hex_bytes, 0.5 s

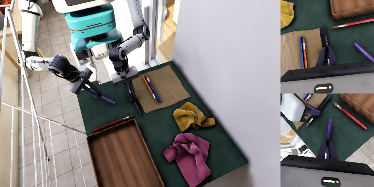R -244 729 512, 39 92 6, -49 26 -83, 12. L -64 764 511, 22 93 -28, -92 10 -39, 12. Base. Camera 784, -3 82 57, 100 3 0

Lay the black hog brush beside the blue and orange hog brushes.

800800800800800800EEE86D73B66C7A88037E3EF8800800800
